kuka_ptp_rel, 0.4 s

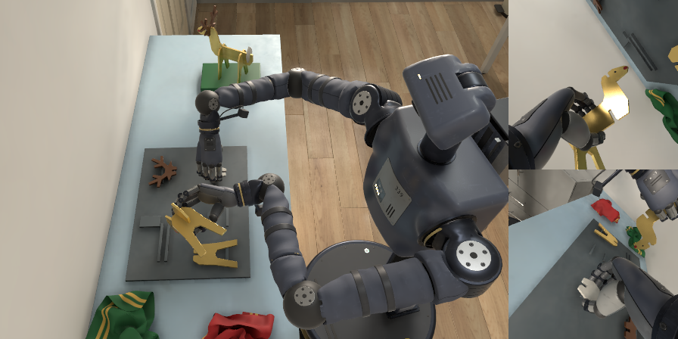R joints 32 59 -25 94 96 -83 -59, 486 -329 45, 0 0 -100, 22 98 0, 33, tips 15 20 124, 22 70 126, 4 67 125, -12 62 122, -28 64 109. L joints 81 0 -95 95 -4 -93 6, 602 -80 207, 81 58 -8, -58 82 4, 44, tips 15 -16 124, 20 -76 126, 5 -75 125, -12 -75 122, -28 -70 109. Torso joints 624. Base. Camera 571 470 1153, -14 -57 -81, -97 25 0

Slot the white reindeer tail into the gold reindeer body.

R: PTP_REL {A1 13.25, A2 -6.10, A3 -3.30, A4 0.65, A5 -6.17, A6 -4.03, A7 17.36}
R: GRIP(18.3)
L: GRIP(29.8)
